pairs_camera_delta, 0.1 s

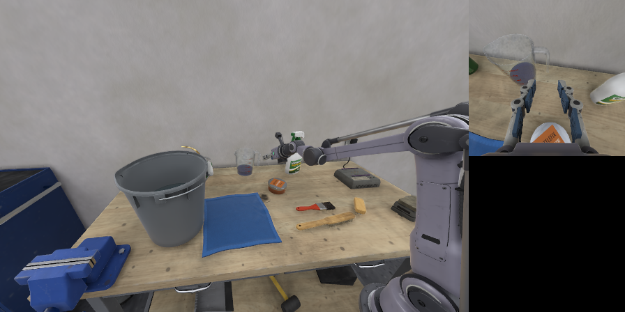R 192 8 863, -27 20 94, 95 -9 29, 43. Camera 520, 0 -91 -42

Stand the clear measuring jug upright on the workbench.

position x=+3 y=-3 z=-12 rotation rx=-0.1 ry=+0.0 rz=+0.0 grip=+40
